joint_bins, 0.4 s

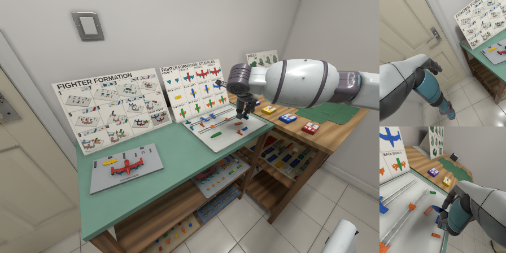R joints 147 84 -113 117 54 -107 114, 603 -607 76, 0 -7 -100, 6 -100 7, 1, tips 24 42 134, 27 73 136, 8 55 79. L joints 118 86 -53 137 82 -87 51, 541 346 244, 0 0 -100, -100 0 0, 119, tips 22 14 152, 30 -130 154, 6 -130 154. Torso joints 284. Base. Head -34 36. Camera 250 -49 450, 68 -45 -58, -55 -83 0

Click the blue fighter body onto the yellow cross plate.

127 123 131 157 120 162 87 0 128 128 128 128 128 128 128 128 128 127 127 131 128 129 127 128 255 128 128 128 128 128 128 128 128 128 126 128 128 128 128 128
